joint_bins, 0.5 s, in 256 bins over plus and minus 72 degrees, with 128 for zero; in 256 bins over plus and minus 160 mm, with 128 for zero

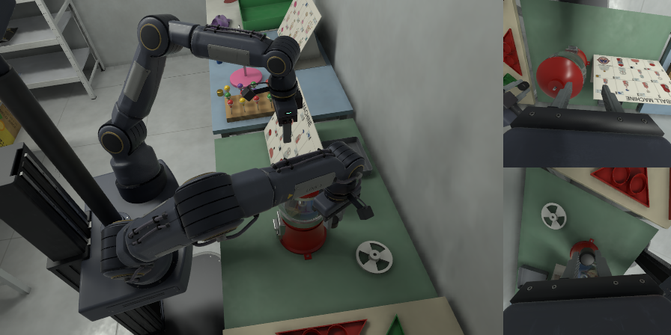R joints 9 40 18 77 -33 70 -91, 554 -232 294, 0 0 -100, -95 -32 0, 28. L joints -27 42 10 64 -23 87 29, 509 0 422, 0 0 -100, 15 99 0, 56. Torso joints 579. Base. Camera 299 -638 1050, 11 65 -75, 96 -27 -10

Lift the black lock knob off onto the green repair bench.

128 143 108 132 133 102 191 43 119 146 128 102 128 137 130 131 128 128 128 128
